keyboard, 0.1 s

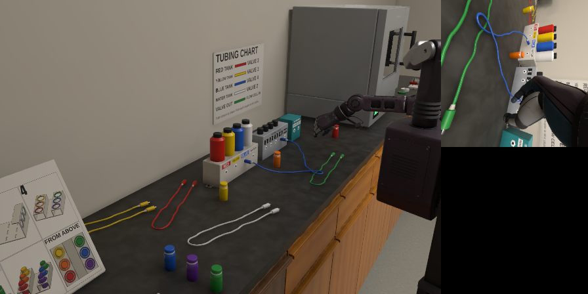R 413 556 1645, -16 79 59, -94 7 -34, 13, tips 12 21 104, 13 57 106, 5 37 62, -8 34 55, -18 33 50. Base. Camera 653, 0 35 94, 100 -1 0

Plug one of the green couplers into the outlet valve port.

> d7 r3 w2 e4 x1
